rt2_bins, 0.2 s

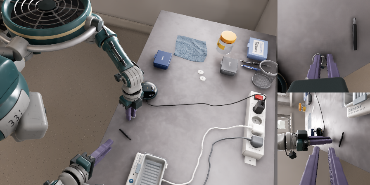R 370 60 119, 25 90 -37, -10 -35 -93, 17. L 381 251 19, 0 -1 -100, -50 -86 1, 11. Camera 552 -283 909, -16 58 -80, 95 31 4

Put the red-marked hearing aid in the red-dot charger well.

0 131 138 124 128 128 128 201 128 126 146 126 128 131 228
